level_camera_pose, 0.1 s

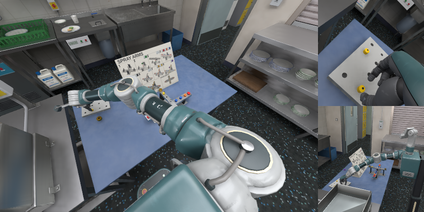R -468 592 409, 0 100 2, -57 -2 82, 14, tips 15 27 125, 15 67 125, 7 43 74, -10 41 66, -21 39 59. Base. Head -35 54. Camera 647, 0 81 58, 100 0 0
R383648352500600502443498582014t500500500i500500500m500500500r500500500l500500500 B500500500 E500500

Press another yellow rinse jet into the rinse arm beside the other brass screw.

R383652352499600502443498582013t500502500m500500499r500500499
